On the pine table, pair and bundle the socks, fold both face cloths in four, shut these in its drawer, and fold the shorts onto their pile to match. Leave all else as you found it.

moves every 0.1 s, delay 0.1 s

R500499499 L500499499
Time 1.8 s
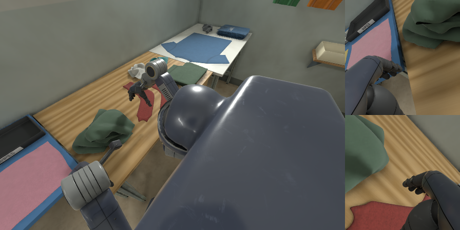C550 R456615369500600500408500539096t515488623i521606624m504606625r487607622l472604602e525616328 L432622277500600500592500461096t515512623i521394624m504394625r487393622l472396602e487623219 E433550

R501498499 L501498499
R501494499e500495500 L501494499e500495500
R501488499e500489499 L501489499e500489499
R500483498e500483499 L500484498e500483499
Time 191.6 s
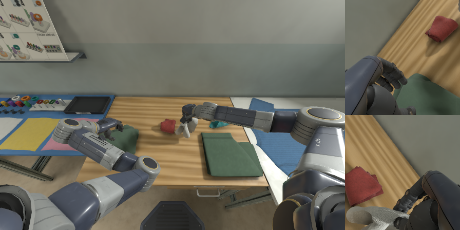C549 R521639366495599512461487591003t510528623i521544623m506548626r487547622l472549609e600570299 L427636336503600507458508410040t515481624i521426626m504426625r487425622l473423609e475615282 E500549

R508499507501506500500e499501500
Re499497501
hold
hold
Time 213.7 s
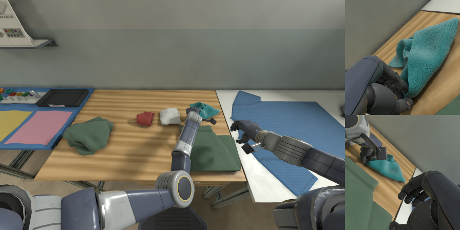C549 R575624329496597525484474595041t515519624i521574625m504575625r488575621l473576610e626552234 L535655379505597524482524405002t515466625i521449626m504449626r487447622l472445609e501604269 E500549

Lt501483494i499509496m501506497r500505500l500505500
Lt503469487i498516493m501510495
Lt505460479i497522489m502513493
hold
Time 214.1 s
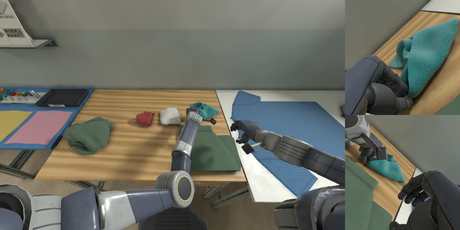C549 R575624329496597525484474595041t515519624i521574625m504575625r488575621l473576610e626552234 L535655379505597524482524405000t515465626i521451625m503451626r487452622l472451609e501604269 E500549

L499503500t505461480
hold
L499503500
L499503501
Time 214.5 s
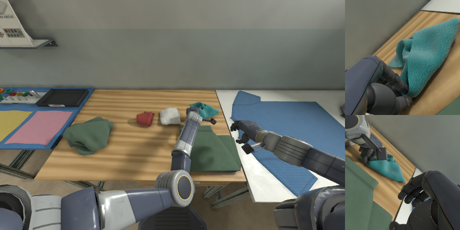C549 R575624329496597525484474595041t515519624i521574625m504575625r488575621l473576610e627552234 L535656379505597524482524405000t516463625i521451625m502453625r487453622l472451609e501604270 E500549

hold
L499504500
L499504501
hold
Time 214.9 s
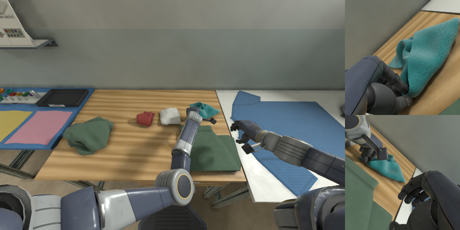C549 R575624329496597525484474595041t515519624i521574625m504575625r488575621l473576610e627552234 L535656380504597524482524405000t516463625i521451625m502453625r487453622l472451609e500603271 E500549

L498505501
hold
hold
hold
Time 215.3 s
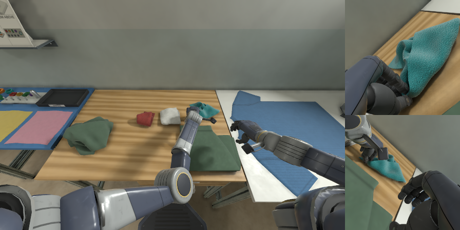C549 R575624329496597525484474595041t515519624i521574625m504575625r488575621l473576610e627552234 L536656381505597524482524405000t516463625i521451625m502453625r487453622l472451609e500603272 E500549

L498503500
L499501500
L499496501
L500490501
L501485500
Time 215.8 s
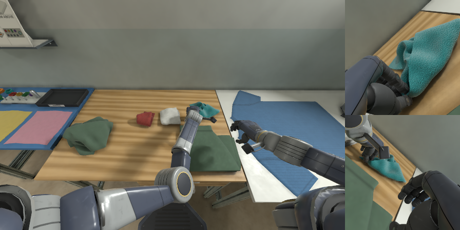C549 R575625329496597525484474595041t515519624i521574625m504575625r488575621l473576610e626552234 L535655381504597523482524404000t516463625i521451625m502453625r487453622l472451609e500603271 E500549

L501482500
L500480500
L499479500501500500500e507491499
L499479500m503509495
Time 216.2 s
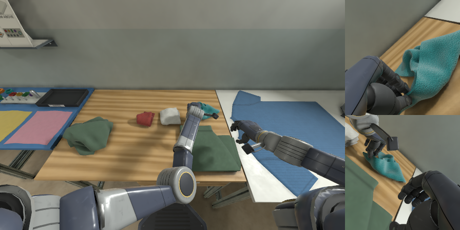C549 R575625328496597525484474595041t515519624i521574625m504575625r488575621l473576610e626552233 L536646382504597524482524405000t516462625i521450625m502453625r487453622l472451609e503600270 E500549

L499478499502499501500
L499475498503499502500
L500473498
L500471499502500501500
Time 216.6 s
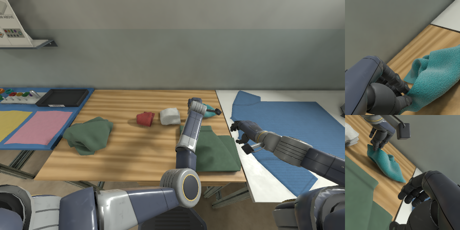C549 R575625328495597525484474595041t515519624i521574625m504575625r488575621l473576610e626552233 L536637382502596527483527405000t516462625i521450625m502453625r487453622l472451609e505598269 E500549

L499469499503499501500
L499468499503499502500
L499466499e508487499
L498464498502500501500e509485499
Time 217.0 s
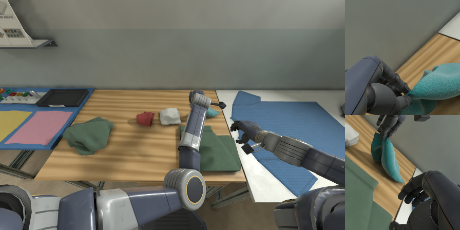C549 R575625328496597525484474595041t515519624i521574625m504575625r488575621l473576610e626552233 L536623382500595530483530406000t516462625i521450625m502453625r487453622l472451609e507595268 E500549

L498463498503500501500e507487499
L499462499503499501500e506486501
L499464499502499501500e506485502
L498472499502500501500
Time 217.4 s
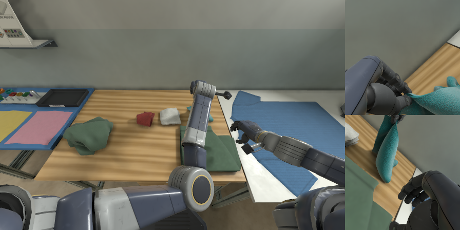C549 R574625328495597525484474595041t515519624i521574625m504575625r488575621l473576610e626552233 L536607382498594534483533407000t516462625i521450625m502453625r487453622l472451609e511589268 E500549

L498481499
L499490499
hold
L499499499
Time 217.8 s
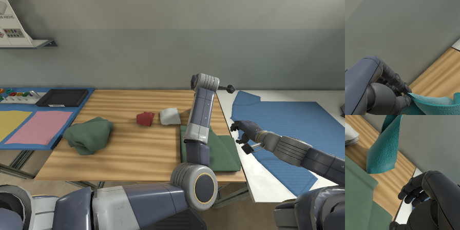C549 R574625328496597525484474595041t515519624i521574625m504575625r488575621l473576610e626552233 L536600382498594535483534408000t516462625i521450625m502453625r487453622l472451609e512585268 E500549

hold
hold
R499499499
R499495499e500495501 L498495499e500495501
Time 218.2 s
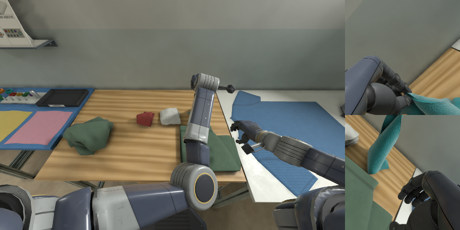C549 R575625328496597525484474595041t515519624i521574625m504575625r488575621l473576610e626552233 L536600382498594535483534408000t516462625i521450625m502453625r487453622l472451609e512585268 E500549

R499488499e500488501 L498488499e500488501
R499481499e500482501 L499480498e500482501
R499476499e500476501 L499476498e500478501
R499473499e500473501 L499473499e500476502
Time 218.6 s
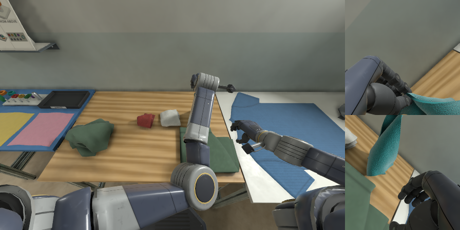C549 R575624328496597525484474595041t515519624i521574625m504575625r488575621l473576610e626553233 L536599382498594535483534408000t516462625i521450625m502453625r487453622l472451609e512586268 E500549

R498475499e500475501 L499475499e500477502
R499478499e500479501 L499479499e500479501
R499480499e500481501 L499481499e500480501
R499480499e500480501 L499479499e500480501
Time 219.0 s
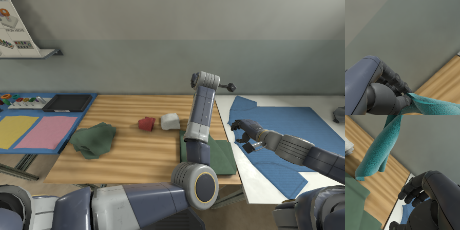C549 R574623328496597525484474595041t515519624i521574625m504575625r488575621l473576610e626551234 L536598382498594535483534408000t516462625i521450625m502453625r487453622l472451609e513585268 E500549

R499481499e500481501 L499480498e500481501
R499481499e500482501 L498481498e499482501
R499480499e500482501 L498481499e499481501
R499481499e500483500 L498481499e499480501
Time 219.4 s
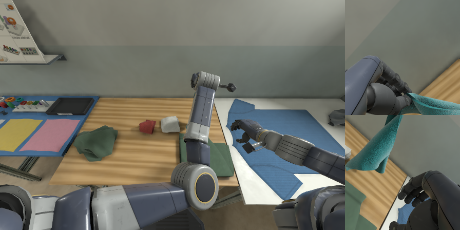C549 R574623328496597525484474595041t515519624i521574625m504575625r488575621l473576610e626551234 L536598382498594535483534408000t516462625i521450625m502453625r487453622l472451609e512586268 E500549

R499486499e501488500 L499486499e499483500
L499493499e499491500
hold
R499499499
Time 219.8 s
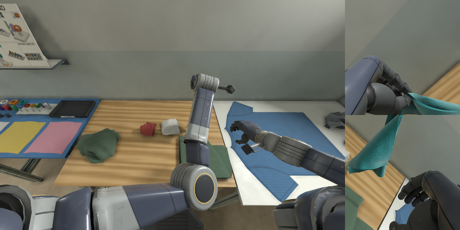C549 R574625328495597525484474595041t515519624i521574625m504575625r488575621l473576610e626553233 L536600382498594535483534408000t516462625i521450625m502453625r487453622l472451609e512585268 E500549

hold
hold
hold
L499498498
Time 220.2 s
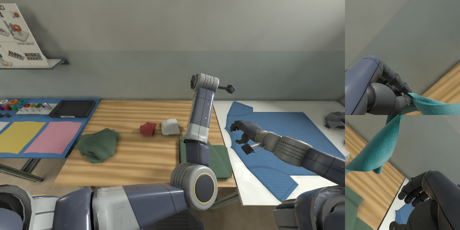C549 R574625328496597525484474595041t515519624i521574625m504575625r488575621l473576610e626552233 L536600382498594535483534408000t516462625i521450625m502453625r487453622l472451609e512585268 E500549

Rt500494500i500506500m500506500r500506500l500507500
R497500500500500502500t500493500i500508500m500507500r500507500 L496498497
R495501500499500505500l500506500 L491498495501499501500
R492503501498500509500 L487499493
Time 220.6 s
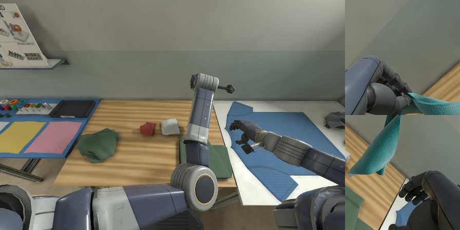C549 R574625329493597525484474595052t514514624i521580625m504580625r488581622l472583610e626553233 L535600381498594535483534408000t516462625i521450625m502453625r487453622l472451609e512585268 E500549

R490504502498500512500 L484498491
R489504502498501513500 L482497490500499501500
R489505502498501513500 L481497490501499502500
R488505501498500514500 L481498490
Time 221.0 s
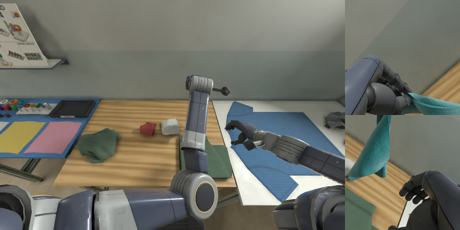C549 R569627330476595522490475596055t515512624i521582625m504582625r488582621l472584610e627553236 L528599378495593536484535408000t516462625i521450626m502453625r487453622l472451609e512588264 E500549

R488505502498500514500 L481498490500500502500e501503492
R488506502498500514500 L480497490500499502500
R488506502498500514500 L481497490501499501500
R488506502497500514500 L481498490501499502500
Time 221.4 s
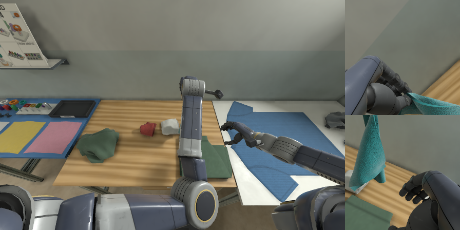C549 R563630331456588518495477597055t515512624i521582625m504582625r488582621l472584610e627554240 L520598374493593537483535408000t516462625i521450626m502453625r487453622l472451609e512591261 E500549

R488506502497500513500 L481497489
R488506502498501513500 L481497490500499501500
R488506501498501514500 L481497490501499501500
R488506501498500514500 L481497490501499502500
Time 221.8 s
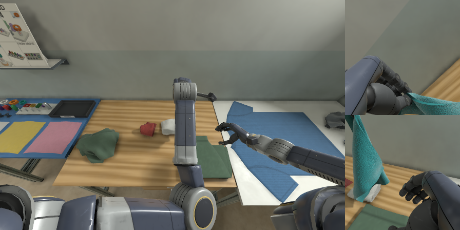C549 R558632332438577515500480598055t515512624i521582625m504582625r488582621l472584610e627556245 L511597370490592538484536408000t516462625i521450626m502453625r487453622l472451609e511594258 E500549

R488506502498500513500 L481498490e500502495
R487507502497500513500 L481498490500500501500
R488507502497500514500 L481497490501499502500
R488507502498500514500 L481497490
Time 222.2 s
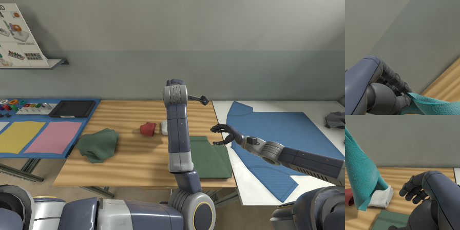C549 R552635333423563512503485599055t515512624i521582625m504582625r488582621l472584610e627560252 L503597366488591539484536408000t516462625i521450626m502453625r487453622l472451609e511596255 E500549

R487506501498501513500 L481498490
R487506501498501513500 L481498490500499501500
R487507502498500514500 L481497489500499502500
R487507502497500514500 L481497490501500502500
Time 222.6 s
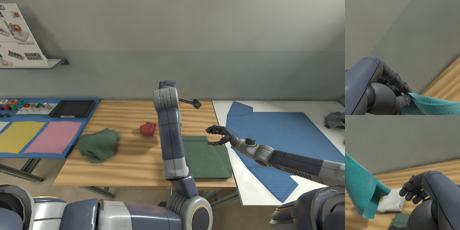C549 R546638334412545511507490599055t515512624i521582625m504582625r488582621l472584610e625567257 L495596361485591539484537408000t516462625i521450626m502453625r487453622l472451609e510598254 E500549

R487507502497500513500e494524506 L481498490501500502500e498503497
R487507502498500513500e493528501 L481498490500499502500
R487507501498501514500 L482498490500499501500
R487507501498501513500 L482498490501499501500
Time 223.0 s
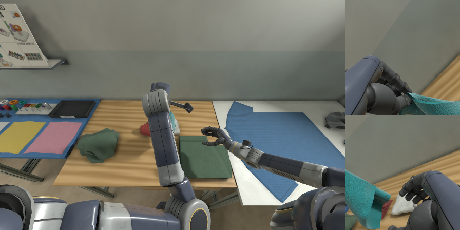C549 R540641336403523509509496600055t515512624i521582625m504582625r488582621l472584610e621581261 L486595357482590540484537409000t516462625i521450626m502453625r487453622l472451609e508601252 E500549

R488506502498500512500e491522504 L483498491501499501500
R491504501498500509500e493519500 L487498493
R494503500499500505500e495513498 L491498495500500501500
R497501499500500502500 L495499497
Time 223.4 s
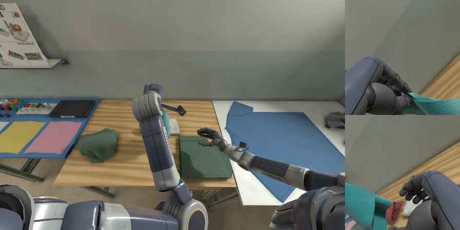C549 R536643336401510509509500600055t515512624i521582625m504582625r488582621l472584610e618589261 L481594354481589540484538409000t516462625i521450626m502453625r487453622l472451609e507602252 E500549

hold
hold
hold
hold
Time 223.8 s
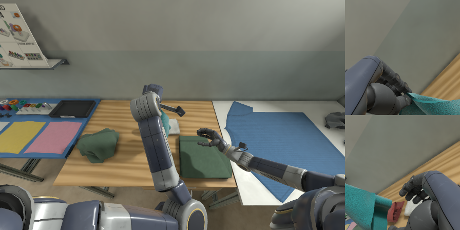C549 R536643336401509509509500600055t515512624i521582625m504582625r488582621l472584610e618589261 L481595354480589540483537409000t516462625i521450626m502453625r487453622l472451609e507602252 E500549

hold
hold
hold
hold
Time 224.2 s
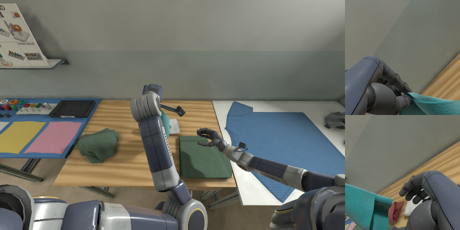C549 R536643336401509509509500600055t515512624i521582625m504582625r488582621l472584610e618589261 L481595354480589540483537409000t516462625i521450626m502453625r487453622l472451609e507602252 E500549

hold
hold
hold
hold
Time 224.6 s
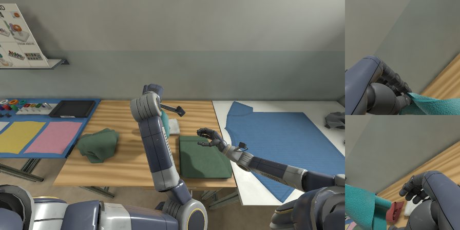C549 R536643336401509509509500600055t515512624i521582625m504582625r488582621l472584610e618589261 L481595354480589540483537409000t516462625i521450626m502453625r487453622l472451609e507602252 E500549

hold
hold
hold
hold
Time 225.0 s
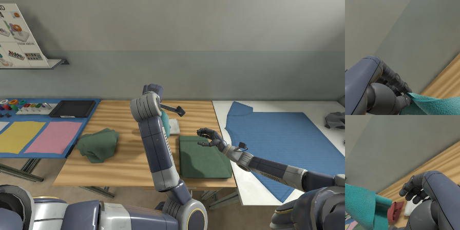C549 R536643336401509509509500600055t515512624i521582625m504582625r488582621l472584610e618589261 L481595354480589540483537409000t516462625i521450626m502453625r487453622l472451609e507602252 E500549

hold
hold
hold
hold
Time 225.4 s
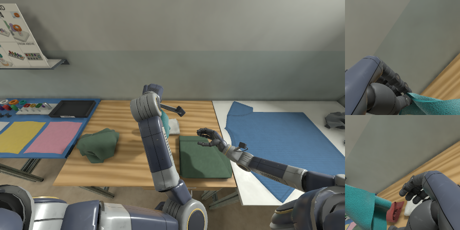C549 R536643336401509509509500600055t515512624i521582625m504582625r488582621l472584610e618589261 L481595354480589540483537409000t516462625i521450626m502453625r487453622l472451609e507602252 E500549

hold
hold
hold
hold
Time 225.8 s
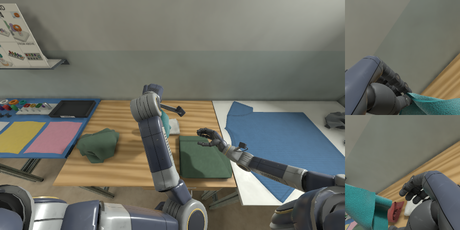C549 R536643336401509509509500600055t515512624i521582625m504582625r488582621l472584610e618589261 L481595354480589540483537409000t516462625i521450626m502453625r487453622l472451609e507602252 E500549

hold
hold
hold
hold
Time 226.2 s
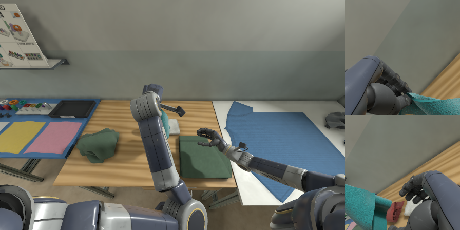C549 R536643336401509509509500600055t515512624i521582625m504582625r488582621l472584610e618589261 L481595354480589540483537409000t516462625i521450626m502453625r487453622l472451609e507602252 E500549

hold
hold
hold
hold
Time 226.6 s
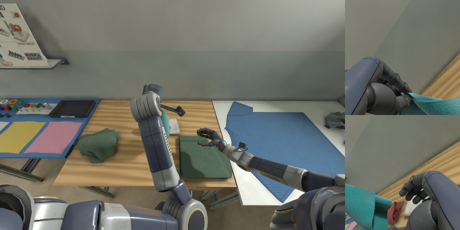C549 R536643336401509509509500600055t515512624i521582625m504582625r488582621l472584610e618589261 L481595354480589540483537409000t516462625i521450626m502453625r487453622l472451609e507602252 E500549

hold
hold
hold
hold
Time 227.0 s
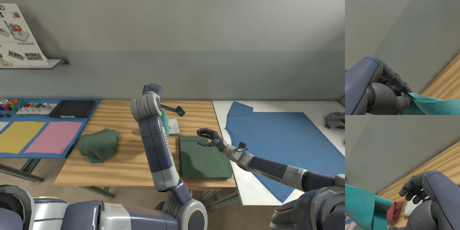C549 R536643336401509509509500600055t515512624i521582625m504582625r488582621l472584610e618589261 L481595354480589540483537409000t516462625i521450626m502453626r487453622l472451609e507602252 E500549

hold
hold
hold
hold
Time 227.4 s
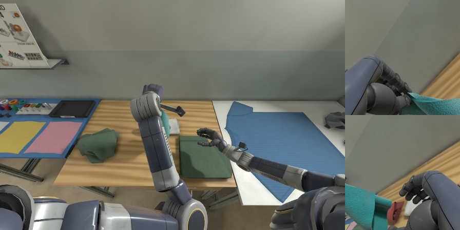C549 R536643336401509509509500600055t515512624i521582625m504582625r488582621l472584610e618589261 L481595354480589540483537409000t516462625i521450626m502453625r487453622l472451609e507602252 E500549

hold
L499499498500502500500
L499499498500504500500
L498499498500507500500
L497499498500509500500
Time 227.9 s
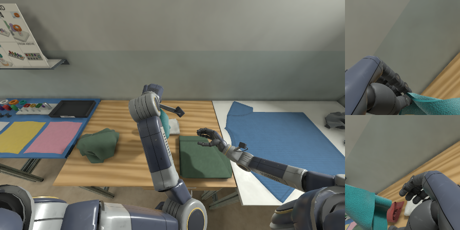C549 R536643336401509509509500600055t515512624i521582625m504582625r488582621l472584610e618589261 L481595354482589541481537409000t516462625i521450626m502453625r487453622l472451609e507603253 E500549

L498499497500511501500
L498499497499511501500
L498499497499511500500e501496513
L499499497499512500500
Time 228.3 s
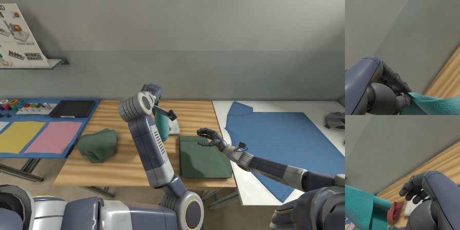C549 R536643336401509509509500600055t515512624i521582625m504582625r488582621l472584610e618589261 L480594353487590542466536413000t516462625i521450626m502453625r487453622l472451609e506603257 E500549

L499499497499512501500
L498498497500511501500
L497499497500511500500
R499499499 L497499497499512500500
